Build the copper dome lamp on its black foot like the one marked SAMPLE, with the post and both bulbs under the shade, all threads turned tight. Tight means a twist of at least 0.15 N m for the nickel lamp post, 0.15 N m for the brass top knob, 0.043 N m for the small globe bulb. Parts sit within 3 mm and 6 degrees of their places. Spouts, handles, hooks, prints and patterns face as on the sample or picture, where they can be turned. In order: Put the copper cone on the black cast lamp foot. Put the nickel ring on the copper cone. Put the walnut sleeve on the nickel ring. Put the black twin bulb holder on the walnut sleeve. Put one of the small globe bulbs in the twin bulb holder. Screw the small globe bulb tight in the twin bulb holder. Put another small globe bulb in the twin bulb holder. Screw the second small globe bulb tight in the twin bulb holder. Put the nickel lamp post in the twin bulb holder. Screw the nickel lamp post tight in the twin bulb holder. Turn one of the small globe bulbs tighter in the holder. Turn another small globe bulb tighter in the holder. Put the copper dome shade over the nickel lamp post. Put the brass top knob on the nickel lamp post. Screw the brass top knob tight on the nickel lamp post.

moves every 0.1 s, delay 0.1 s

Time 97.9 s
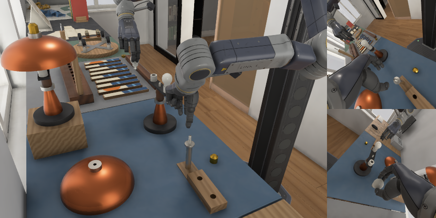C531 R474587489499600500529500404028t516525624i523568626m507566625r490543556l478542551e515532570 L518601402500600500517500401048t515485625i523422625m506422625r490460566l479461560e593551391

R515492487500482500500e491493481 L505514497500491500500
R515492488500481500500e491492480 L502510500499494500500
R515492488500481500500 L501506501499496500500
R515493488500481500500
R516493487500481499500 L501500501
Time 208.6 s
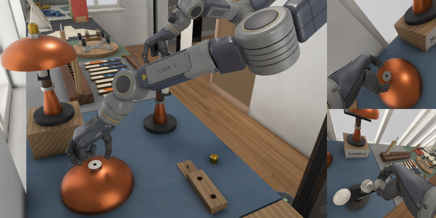C531 R494589472496598483406502535026t511526624i525565625m506568625r490543556l478542551e582554520 L455620383500600500598500522056t514489624i523418626m507418625r490459566l479461560e548535362

R502500501500509500500
Rt512518495m499490496
hold
Rt513518495
Rt510513497i498492498m500493498 Lt501495500i500504500m500504500
Rt503505499i499497499m500498499 L502502500m500505500
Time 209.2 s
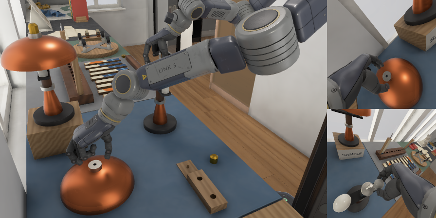C531 R494589472494598484412502547025t511526624i525566625m506566625r490543556l478542551e581555518 L455620383500600500598500522056t514489624i523418626m507418625r490459566l479461560e548535362

R501500499500501499500t499499500i500501500m500501500 L502505501t500499500i500501500m500501500
Rt499498500i500502500m500503500 L502510501t500494500i500502500m500502500r500500499
Rt500497500i500503500m500503500 L502514501499500501500t500498500i500504500m500503500r500501500
Rt501496500i500504500m500504500 L503512501t500496500i500505500m500505500
Rt503493501i499509500m500508501r500500503l500499501 L502507501t500497500i500505500m500505500
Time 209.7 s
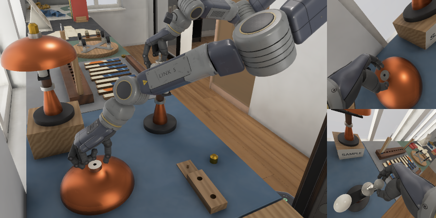C531 R494589472495599484412503547031t510524624i525569626m506570625r490543556l478542551e581554518 L455625383500600500598500522045t515482624i523422626m507422625r490460566l479461560e548537365

R502499501t504495501i499507500r500499504l501497503 Lt500496500i500506500m500505500
Rm500503500r500498507l501498505 Li500506500m500505500r500499500
Rt502499500r500499504l500499503 Lt500497500i500506500m500505500
Rr500501503l500500502 Lt500497500i500503500m500505500
Rr500500502l500500502 Lt499500500i500500499m500505500
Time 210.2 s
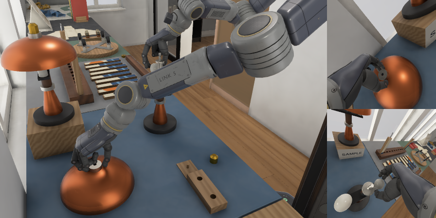C531 R494589472495599484412503547044t514518624i524577626m506576625r490541562l479539556e581555517 L455627383499600500598501522033t515478624i523431626m507430625r490460566l479461560e548538366

Lt500497499i500504499m500502499
Rt501500500r500500502l500500502 L503499501t501489498i500508498m499504498r500500498l500499498
Rr500500502 Lt501484496i499509498m499506497r500500497l501500497
Rr500499501l501500502 Lt501485497r500500497l501500497
Rr500499501 Lr500500497l501500497
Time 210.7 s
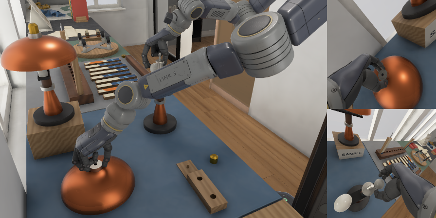C531 R494589472495599484412503547044t515518624i524577626m506576625r490541565l478539559e581554518 L455627383499600500598501522029t515477624i524432625m506433625r490460564l479461557e548538366

L502498501i499509498r500500497
Lr500500497l500500498
R501498500 L502497501r500500497l500500498
R501495500 L502494500
R502489501t500498500i500502500m500502500 L503487502r500499497l500499498
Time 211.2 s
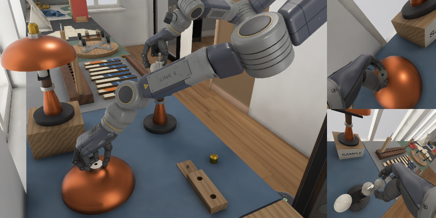C531 R494589472495599484412503547044t515518624i524577626m506576625r490540566l479539560e581554517 L456627383500600500598500522029t515477624i524433625m506433625r490460559l479461554e548538366

R502481501 L505479506t502483496i499510498m500507498
R508474499500497500500t500498500 L508471512t502481495i499511497e501488484
R518470495500493500500 L511463517500501500500t502479494i498512496m500509497r499499499l500499499e501485482
R529470492501490500500e502498509 L514457522500502500500e501485483
R540473487502487500500e505501509 L516454525500503500500i498512497m500508497r499499499l500499499e500485486
